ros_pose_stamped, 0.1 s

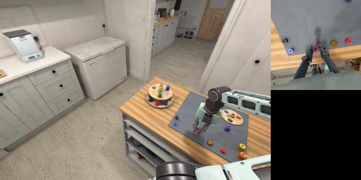R 279 -336 948, -1 0 -100, -73 -68 1, 26. Base. Camera 1 115 1581, 74 -18 -65, -24 -97 0
pose: {position: {x: 0.2794, y: -0.3364, z: 0.9476}, orientation: {x: 0.917, y: -0.400, z: -0.002, w: 0.002}}
gripper: {position: 0.0258}
base: {forward: 0.0000, left: 0.0000, turn_left: 0.000}

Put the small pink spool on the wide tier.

pose: {position: {x: 0.3195, y: -0.3281, z: 0.9655}, orientation: {x: 0.927, y: -0.375, z: -0.002, w: 0.004}}
gripper: {position: 0.0201}
